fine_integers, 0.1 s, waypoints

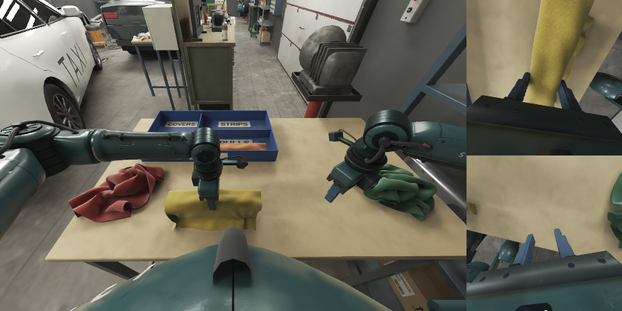R 361 -279 131, 0 0 -100, 50 -87 0, 40. L 383 60 77, 1 1 -100, -100 -1 -1, 55. Base. Head 0 45. Camera 111 0 526, 71 0 -71, 0 -100 0
36117,-27895,13054,-30311,-8124,-4,4021,38279,6037,7706,-22242,22044,-30,5488,0,0,0,-5,7854

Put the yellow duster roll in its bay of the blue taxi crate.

36063,-27848,13047,-30323,-8068,-3,4021,38939,6005,10048,-22329,21887,-114,4880,-36,26,0,-1,7977
